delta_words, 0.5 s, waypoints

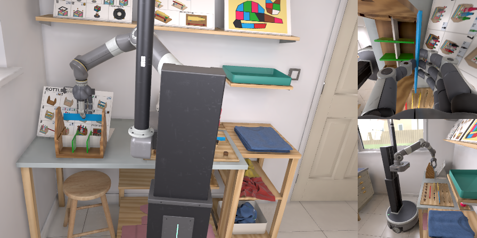R -473 623 1475, -1 100 10, -11 -10 99, 0, tips 0 -13 175, 30 10 177, 0 10 178, -30 10 178. Base. Camera 814, 3 38 92, 100 -9 0

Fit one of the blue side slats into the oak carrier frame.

R down 72 away 1 ccw 1t500528484i500485493m500485493r500486494 B500500500
